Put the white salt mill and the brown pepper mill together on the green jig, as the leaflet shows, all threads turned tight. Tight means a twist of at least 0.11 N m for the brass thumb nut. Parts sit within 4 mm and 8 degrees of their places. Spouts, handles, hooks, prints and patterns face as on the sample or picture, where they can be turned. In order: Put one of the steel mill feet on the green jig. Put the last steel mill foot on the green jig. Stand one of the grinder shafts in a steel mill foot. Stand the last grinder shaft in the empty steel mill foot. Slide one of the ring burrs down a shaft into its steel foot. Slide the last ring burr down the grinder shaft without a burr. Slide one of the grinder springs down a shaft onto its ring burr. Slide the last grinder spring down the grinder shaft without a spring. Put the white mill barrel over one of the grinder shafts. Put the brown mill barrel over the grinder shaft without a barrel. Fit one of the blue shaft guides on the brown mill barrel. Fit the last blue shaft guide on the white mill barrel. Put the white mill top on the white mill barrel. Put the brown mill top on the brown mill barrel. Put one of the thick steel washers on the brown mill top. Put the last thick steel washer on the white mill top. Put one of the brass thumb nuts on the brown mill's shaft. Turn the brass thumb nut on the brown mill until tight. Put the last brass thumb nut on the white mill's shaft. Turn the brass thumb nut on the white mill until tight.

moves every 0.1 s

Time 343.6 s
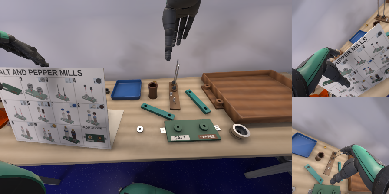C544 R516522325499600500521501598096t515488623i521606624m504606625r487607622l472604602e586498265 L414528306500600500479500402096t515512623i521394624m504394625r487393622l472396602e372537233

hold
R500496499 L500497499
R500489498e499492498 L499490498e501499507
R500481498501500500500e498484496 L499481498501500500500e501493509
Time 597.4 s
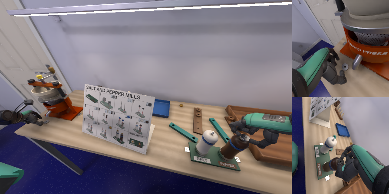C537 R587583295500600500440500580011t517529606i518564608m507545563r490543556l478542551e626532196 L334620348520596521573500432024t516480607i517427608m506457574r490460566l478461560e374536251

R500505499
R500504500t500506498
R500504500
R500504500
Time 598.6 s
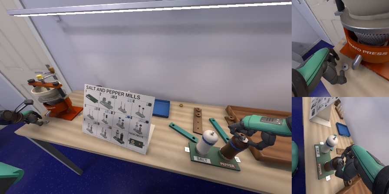C537 R588586295500600500440500580012t517528607i518564608m507545563r490543556l478542551e626532196 L334620348520596521573500432024t516480607i517427608m506457574r490460566l478461560e374536251

hold
Rt500503499i501494497 L505505502
Rt501500500i500499500 L509510504
Rt500499500i500501500 L508512504
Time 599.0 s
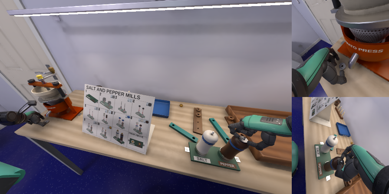C537 R588586295500600500440500580012t518528607i518565608m507545563r490543556l478542551e626532196 L336622349520596521573500432024t516480607i517426608m506457574r490460566l478461560e375536253

Rt499498500i500502500 L504510502
Rt499497500i500502500
R500498500t499497500i499503500 L500502500
R501488503t500494500i499508500m500499504r500499502l500499503
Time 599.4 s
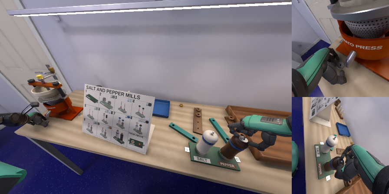C537 R588585295500600500440500580016t517525607i517567608m507545563r490543556l478542551e626532196 L337625349520596521573500432024t516480607i517426608m506457574r490460566l478461560e375537254

R504479509500502500500t500496499i499507500m500499506r500498506
R511488524500509500500i500504500m500500506r500499505l501498506
R519503539500516500500m500500506r500499503l500499503
R522514546500519500500m500500505r500500502
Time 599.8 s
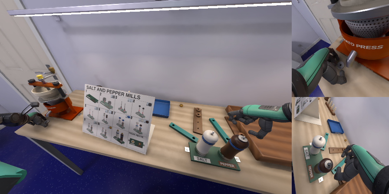C537 R592581304500600500450500587023t517521606i517573608m507544570r490541561l478540556e627535204 L337625349520596521573500432024t516480607i517426608m506457574r490460566l478461560e375537254

R523518548500519499500m500499504r500500502l500500502
R523520548501519499500r500500502
R523521548501519499500r500500502
R523521547501519499500r500500502l500500502
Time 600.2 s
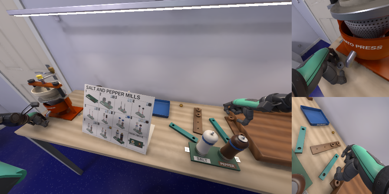C537 R603590327500600499479501598023t517521606i517573608m507543574r490541564l478540558e626541219 L337625349520596521573500432024t516480607i517426608m506457574r490460566l478461560e375537254

R523521547501519499500e492510538
R523521548501519499500m500500501r500499501l501500501
R523519547501518499500r500499501l501499501
R519516538501515499500
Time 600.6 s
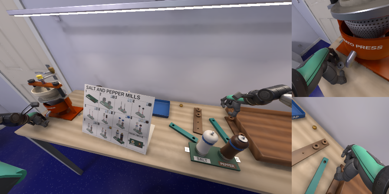C537 R612599347499600499505501600023t517521606i517573608m507543574r490540566l479539560e622546237 L337625349520596521573500432024t516480607i517426608m506457574r490460566l478461560e375537254

R514511528501512498500
R508506515501507499500
hold
hold
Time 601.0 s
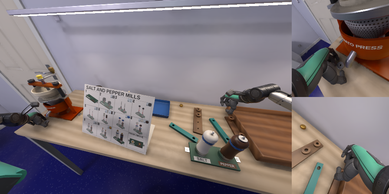C537 R615601352500600500513501599023t517521606i517573608m507543575r490540566l479539560e618548244 L337625349520596521573500432024t516480607i517426608m506457574r490460566l478461560e375537254

hold
R500500500
hold
R500500501
hold
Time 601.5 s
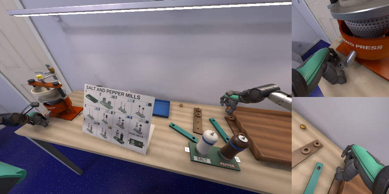C537 R615601352500600500513500599023t517521606i517573608m507543575r490540566l479539560e618548244 L337625349520596521573500432024t516480607i517426608m506457574r490460566l478461560e375537254

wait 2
L500501500
L500503500
L500505500
L500505500
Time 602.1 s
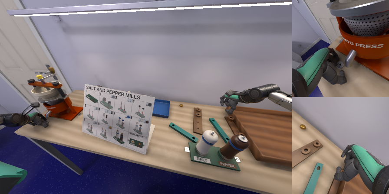C537 R615601353500600500513500599023t517521606i517573608m507543575r490540566l479539560e618548244 L337626349520596522573500432024t516480606i517427608m506457574r490460566l478461560e375537255

L500500500
hold
hold
hold
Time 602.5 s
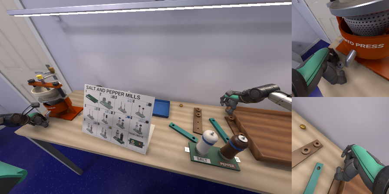C537 R615601353500600500513500599023t517521606i517573608m507543575r490540566l479539560e618548244 L337626349520596521573500432024t516480606i517426608m506457574r490460566l478461560e375537255

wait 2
Lt500499500i500502500
Lt500496500i500505500
hold
Lt501495500i501505500
Li501505500
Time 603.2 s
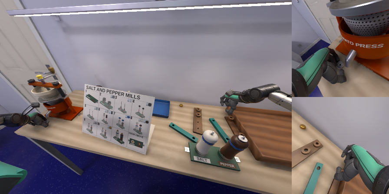C537 R615601353500600500513500599023t517521606i517573608m507543575r490540566l479539560e618548244 L337626349520596521573500432018t517477606i517432608m506457574r490460566l478461560e375538255

Li501505500
Lt500498500i500505500
Lt500497500i500505500
Lt500499500i500501500
L500501500t500498499i501503498r500500499l501500499
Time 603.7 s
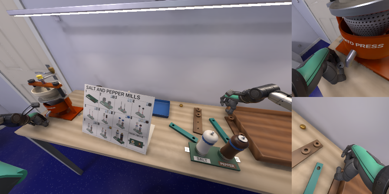C537 R615601353500600500513500599023t517521606i517573608m507543575r490540566l479539560e618548244 L337626349520596521573500432012t517474607i518437608m506457574r490460566l478461560e375538255

L500502500t500495498i501506497m500500497r500500497l501500497
Lt500492497i501508496
L500503500t500493497m500500497r500500497l501500497
L500502500m500500497r500500497l501500498
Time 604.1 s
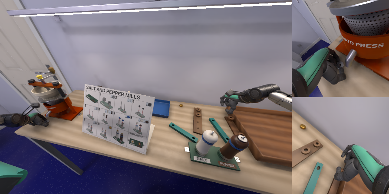C537 R615601353500600500513500599023t517521606i517573608m507543575r490540566l479539560e618548244 L337626349520596522573500432010t518472606i518437608m506457571r490460563l479461556e375538255

Lm500500497l501500498
L500502500m500500497r500500497l500500498
hold
Lm500500497r500499497l500500498
hold
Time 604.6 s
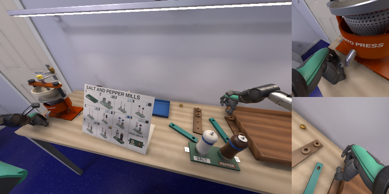C537 R615601353500600500513500599023t517521606i517573608m507543575r490540566l479539560e618548244 L337626349520596522573500432010t518471606i518436608m506457567r490460559l479461554e375538255

L500501500
L503492497500501500500m500499498r500499498l500499499
L508479492500504500500
L515467483500507500500t499496498m500499498l500499499
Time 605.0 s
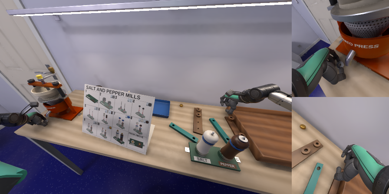C537 R615601352500600500513500599023t517521606i517573608m507543575r490540566l479539560e618548244 L339622347521596521571500430011t518471606i518436608m506456564r490459557l479460552e374535250

L523462474500511500500t499497498i501507497r499499499l500499499
L529460472500513500500t499496497i501508496
L533461474500514500500t500495497i502509496r500499499l500499499
L538464479500515499500r500499499
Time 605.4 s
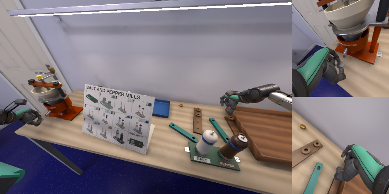C537 R615601353500600500513500599023t517521606i517573608m507543575r490540566l479539560e618548244 L349606337523596517559501419011t517471607i518436608m506455563r490458556l478459551e373526233

L542467484499516499500
L546470490499516499500e504496475
L549472496500516499500e503500483
L551474499500516499500
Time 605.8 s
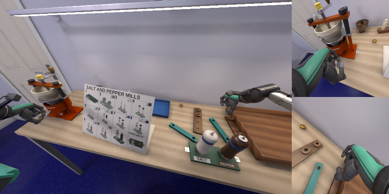C537 R615601353500600500513500599023t517521606i517573608m507543575r490540566l479539560e618548244 L366595332526596512542500409011t518471607i518436608m506455563r490457556l478458551e375523222

L551475500499516499500
L552476501499515499500
L552476501500515499500
L552476500500516499500
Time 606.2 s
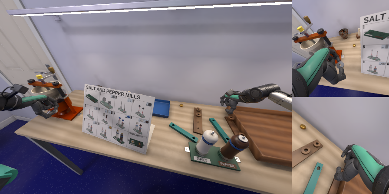C537 R615601352500600500513500599023t517521606i517573608m507543575r490540566l479539560e618548244 L390583331528596505518500402011t518471607i518436608m506455563r490457556l478458551e375522220

L552477499500516499500
L552479498499515499500e497506510
L553482497499515499500e496507511
L553485496500515499500e497505514
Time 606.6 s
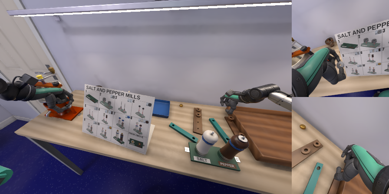C537 R615601353500600500513500599023t517521606i517573608m507543575r490540566l479539560e618548244 L412574330529596498495500400011t518471607i518436608m506455563r490457556l478458551e374525224

L554488494500514499500e498504518
L555490492500513499500e498505519
L555490491500513499500
L555492491500514500500
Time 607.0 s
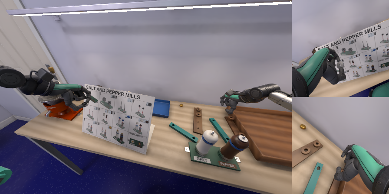C537 R615601352500600500513500599023t517521606i517573608m507543575r490540566l479539560e618548244 L436569326528596493475500403011t518471607i518436608m506455563r490457556l478458551e373526232

L554492491500514500500
L554492491500514499500
L555492491499513499500
L555492491499513499500
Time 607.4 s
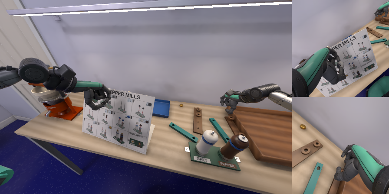C537 R615601352500600500513500599023t517521606i517573608m507543575r490540566l479539560e618548244 L459565322526596487456499410011t518471607i518436608m506455563r490457556l478458551e374530248

L555491491500513499500
L555491491500513499500
L555492491500514500500e522510552
L555492491500514500500e529507552
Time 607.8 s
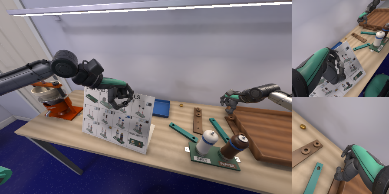C537 R615601352500600500513500599023t517521606i517573608m507543575r490540566l479539560e618548244 L482562318523596481439499421011t518471607i518436608m506455563r490457556l478458551e381535270

L555491490501513499500e534508549
L555495490500513499500e538509546
L555497490500513499500
L555503490500506499500
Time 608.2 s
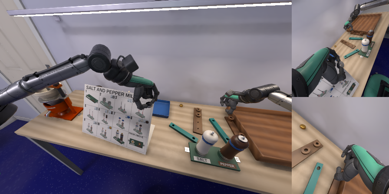C537 R615601353500600500513500599023t517521606i517573608m507543575r490540566l479539560e618548244 L506560313519596477424499435011t518471607i518436608m506455563r490457556l478458551e398539291

L554508489500497499500
L552514488500490500500
L550519489500485500500
L549522489501483499500e548502519
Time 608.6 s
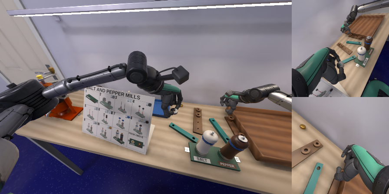C537 R615601353500600500513500599023t517521606i517573608m507543575r490540566l479539560e618548244 L526564309520596478430499429011t518471607i518436608m506455563r490457556l478458551e418541303

L549523489501483499500
L549524489500483499500
L548525489500483500500
L540521491500485500500
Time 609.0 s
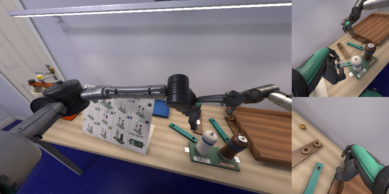C537 R615601353500600500513500599023t517521606i517573608m507543575r490540566l479539560e618548244 L547575305525596484449499414011t518471607i518436608m506455563r490457556l478458551e441544308

L531516493501488500500
L517509496501493499500e522501499
hold
L499500501
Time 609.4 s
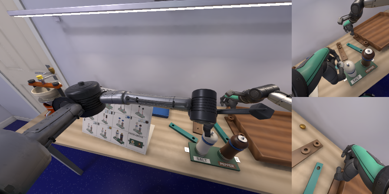C537 R615601353500600500513500599023t517521606i517573608m507543575r490540566l479539560e618548244 L558580302527596489461500408011t518471607i518436608m506455563r490457556l478458551e452545308

hold
hold
hold
hold
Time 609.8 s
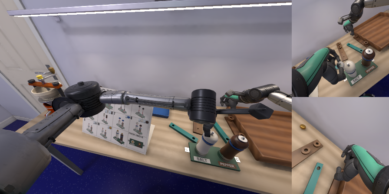C537 R615601353500600500513500599023t517521606i517573608m507543575r490540566l479539560e618548244 L558580302527596489461500408011t518471607i518436608m506455563r490457556l478458551e452545308

Rt500499503i499502504m499500502
Rt501492512i500511513m499503518
Rt502481517i503523516m498521539
Rt500472513i504527510m499545545
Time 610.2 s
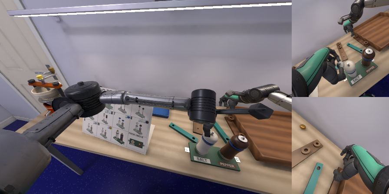C537 R615601353500600500513500599050t518508621i518592623m505553605r490540566l479539560e618548244 L558580302527596489461500408011t518471607i518436608m506455563r490457556l478458551e452545308

Rt498475505i506519503m501554531
Rt498486500i505508500m502543511
Rt498495499i503503500m502523501
hold
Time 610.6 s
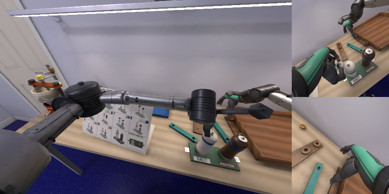C537 R615601353500600500513500599096t516489623i523606624m506604626r490540566l479539560e618548244 L558580302527596489461500408011t518471607i518436608m506455563r490457556l478458551e452545308

Rt499499500
hold
hold
L507500496
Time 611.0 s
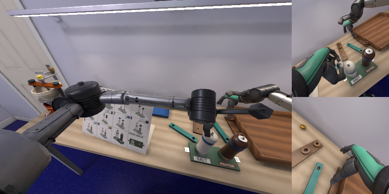C537 R615601353500600500513500599096t515488623i523606624m507606626r490540566l479539560e618548244 L558580302527596489461500408011t518471607i518436608m506455563r490457556l478458551e452545308

L514500493
L515502492
L511504494
L505503497
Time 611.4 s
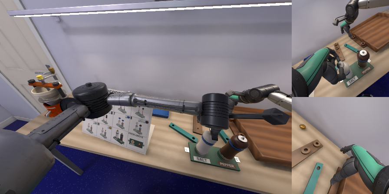C537 R615601353500600500513500599096t515488623i523606624m507606626r490540566l479539560e618548244 L564581300527596489461500408011t518471607i518436608m506455563r490457556l478458551e458545307

hold
hold
hold
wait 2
L500500500
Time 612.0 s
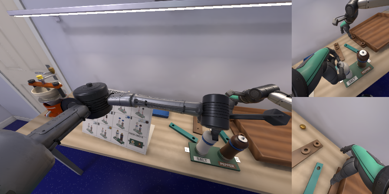C537 R615601353500600500513500599096t515488623i523606624m507606626r490540566l479539560e618548244 L564581300527596489461500408011t518471607i518436608m506455563r490457556l478458551e458545307

L500502500
L500504500
L500505499
L500505499
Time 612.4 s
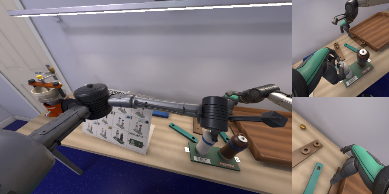C537 R615601353500600500513500599096t515488623i523606624m507606626r490540566l479539560e618548244 L564583300527596489461500408011t518471607i518436608m506455563r490457556l478458551e458546307

L500505500
L500504500
L499504500
L499504500
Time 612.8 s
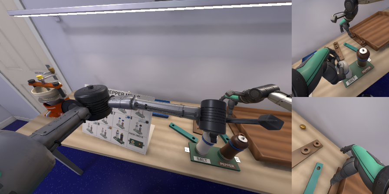C537 R615601353500600500513500599096t515488623i523606624m507606626r490540566l479539560e618548244 L564585300527596489461500408011t518471607i518436608m506455563r490457556l478458551e458547307

L500505500
L500505500
L500505499
L500499500
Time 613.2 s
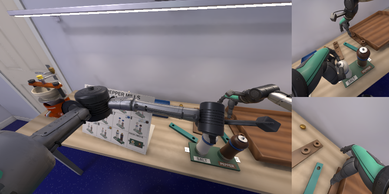C537 R615601353500600500513500599096t515488623i523606624m507606626r490540566l479539560e618548244 L564587300528595489461500408011t518471606i518436608m506455563r490457556l478458551e458548307

hold
L500499500
hold
hold
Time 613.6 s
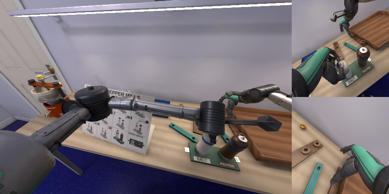C537 R615601353500600500513500599096t515488623i523606624m507606626r490540566l479539560e618548244 L564586300527596489461500408011t518471607i518436608m506455563r490457556l478458551e458548307

hold
R488502507t500505501i500497501m500497500 Lt500496498i500506498
R476504515t500511502i500491502m500491500 Lt500499499i500502499
R464506522t500515501i500486501m500489500 Lt500501500i500499500
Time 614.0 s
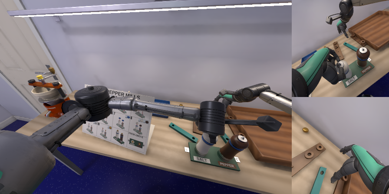C537 R608602357500600500513500599091t515494624i523600626m507600626r490540566l479539560e616549247 L564586300527596489461500408011t518471607i518436608m506455563r490457556l478458551e458548307

R459507526i500488500m500489500 Lt500502500
R455508528i500491499m500488500 Lt499503500i500498500
R456508528i501490500m500488500 L499498500t499503500i500498500
R456508527t500502498i501488500m500488500e471502530 L497487500t499506501i499493500m500501502r500501502l500501501
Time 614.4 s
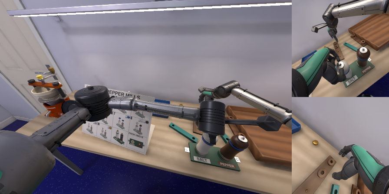C537 R590606368499600499513501599066t515504624i524585625m507585626r490540566l479539560e606552260 L564586300527596489461500408016t517475607i518433608m506455563r490457556l478458551e458548307

R456509527t500507500i500488500m500488500e468501529 L492476501500502500500t499505500m500501506r500502504l500502504
R456508527t500512500i500488500m500488500e464502528 L475477503501509501500m500502507r500503504l501502506
R457509526t500512500i500495500m500494500e461503526 L457485506503515501500m500501507r500501505l501500504
R465510521501501499500t500510500i500496500m500495500e465502520 L447490507504517501500m500500505l501500502
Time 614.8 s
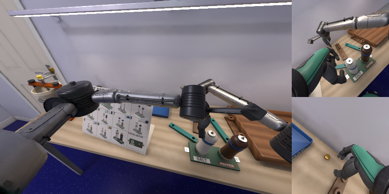C537 R573609378499600499513501599044t515515625i524573625m507573626r490540566l479539560e590553272 L553578301525596488451502413022t516479607i517428608m506457570r490460560l478460556e446544308

R475510514t500500499i500498500 L445492507503518501500m500499504r500500502l500500502
R488505507t500504499i499495499m500495499r500500499l500500499 L446492507503518502500r500500502
Rt500503500i500499500m500499500r499500500 L448493506503518502500r500500502l500500502
Rm500501500 L448493506503518502500r500500502
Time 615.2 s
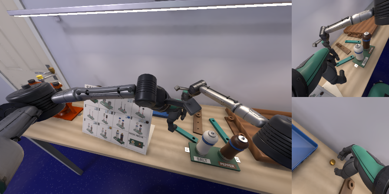C537 R567612382500600500514500599035t515520624i524570625m507570625r490540566l479539559e583553276 L528574304519597487428505431022t516479607i517428608m506457574r490460564l478460558e419543303

Rt500501500i500501500m500501500 L446494507503518501500r500500502e441491469
R500500500t500502500i500501500m500501500 L445497508503518501500r500500502l501500501
L445501507503518502500
L447508507503518502500l500501501
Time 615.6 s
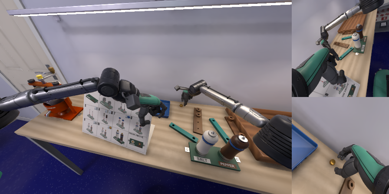C537 R567612382500600500514500599034t515522624i524571625m507571625r490540566l479539559e583553276 L505574307514598488412506452022t516479607i517428608m506456574r490460566l479460559e396540288

L448513507503518501500
L448516507503517501500
L448517507503517502500
L448517507503518502500l501500500
